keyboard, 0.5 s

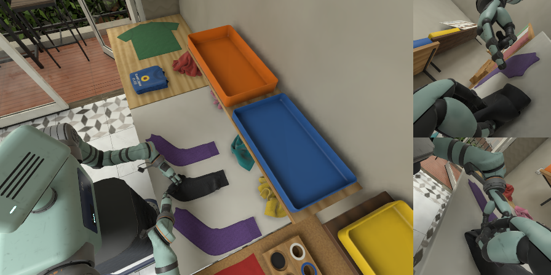R -156 868 167, -1 98 18, -2 -18 98, 0, tips 28 65 79, 24 93 102, 5 34 54. L -137 897 280, 37 88 -32, -73 48 49, 8, tips 13 -32 103, 18 -51 105, 3 -53 104. Base. Camera 1696, 1 86 51, 100 -1 0

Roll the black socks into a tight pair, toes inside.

R> w1 L> d1 r3 s2 i3 j6 x8 thumb 0 2 1
